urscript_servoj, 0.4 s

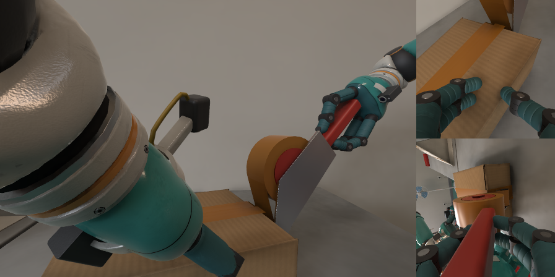R joints 79 113 -80 92 -14 76 -98, 401 -403 219, 12 80 -58, -16 -56 -81, 16, tips 0 -17 146, 12 15 146, -12 16 145. L joints 101 33 -86 132 -149 71 -28, 369 -125 123, 48 -56 -67, -87 -43 -26, 25, tips 0 27 145, 12 -12 145, -12 -19 147. Torso joints 441. Base. Camera 185 -44 245, 88 -47 -9, -47 -88 0
servoj([1.3778, 1.9668, -1.4019, 1.6119, -0.2435, 1.3187, -1.7156]) # right
rq_move(224) # right
set_thumb([0.000, -0.017, 0.146]) # right
set_index([0.012, 0.015, 0.146]) # right
set_middle([-0.012, 0.016, 0.145]) # right
servoj([1.7601, 0.5772, -1.4931, 2.2972, -2.6003, 1.2350, -0.4808]) # left
rq_move(204) # left
set_thumb([0.000, 0.027, 0.145]) # left
set_index([0.012, -0.012, 0.145]) # left
set_middle([-0.012, -0.019, 0.147]) # left
set_torso([0.441])
set_base([0.000, 0.000, 0.0000])

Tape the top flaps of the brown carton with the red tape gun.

servoj([1.4288, 1.9818, -1.3044, 1.7147, -0.3807, 1.2709, -1.5114]) # right
rq_move(254) # right
set_thumb([0.000, 0.014, 0.128]) # right
set_index([0.012, -0.008, 0.136]) # right
set_middle([-0.012, -0.010, 0.133]) # right
servoj([1.7492, 0.5784, -1.5000, 2.2864, -2.5973, 1.2258, -0.4794]) # left
rq_move(234) # left
set_thumb([0.000, 0.021, 0.145]) # left
set_middle([-0.012, -0.011, 0.146]) # left
set_base([0.000, 0.000, 0.0002])
